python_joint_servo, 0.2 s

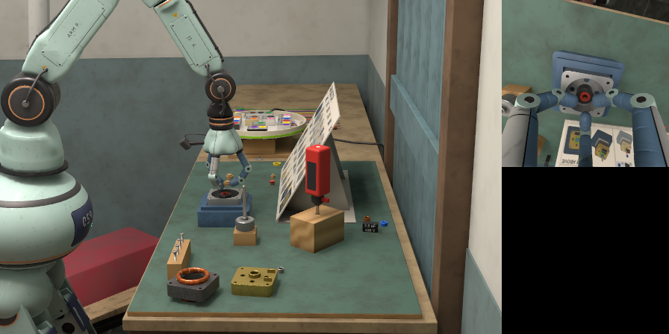R joints -8 27 118 -1 29 -61, 421 61 94, 1 1 -100, 34 94 1, 24, tips 0 -20 132, 17 10 132, -17 10 133. Torso joints 306. Base. Camera 614 -1718 693, -7 95 -29, 100 6 -2
arm.servo_j([-0.137, 0.478, 2.057, -0.015, 0.501, -1.071])
arm.gripper.move(0.024)
arm.move_thumb(0.000, -0.020, 0.132)
arm.move_index(0.017, 0.010, 0.132)
arm.move_middle(-0.017, 0.010, 0.133)
torso.move(0.306)
base.move(0.000, 0.000, 0.000)

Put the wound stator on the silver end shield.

arm.servo_j([-0.112, 0.462, 2.087, -0.009, 0.486, -1.075])
arm.gripper.move(0.047)
arm.move_thumb(0.000, -0.033, 0.135)
arm.move_index(0.032, 0.019, 0.139)
arm.move_middle(-0.033, 0.019, 0.139)
